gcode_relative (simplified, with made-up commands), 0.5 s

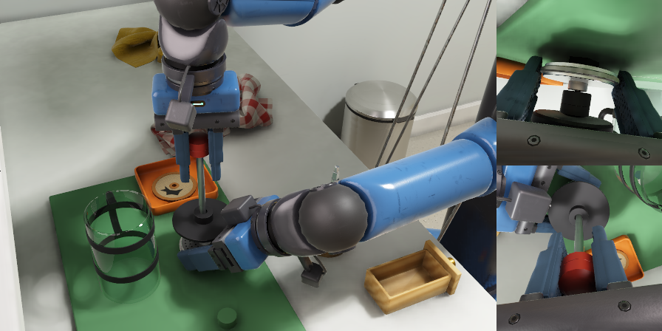R 588 111 159, 0 0 -100, 96 -30 0, 27. L 586 114 31, 45 -65 -61, 82 57 0, 70. Base. Camera 746 624 579, -31 -72 -62, -92 39 1

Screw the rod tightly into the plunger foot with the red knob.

T1 G91 G1 X-0.1 Y0.1 Z-0.3 A0.2 B0.0 C-24.8 S42.1
T2 G91 G1 X0.0 Y0.0 Z0.0 A0.0 B0.0 C0.0 S64.6
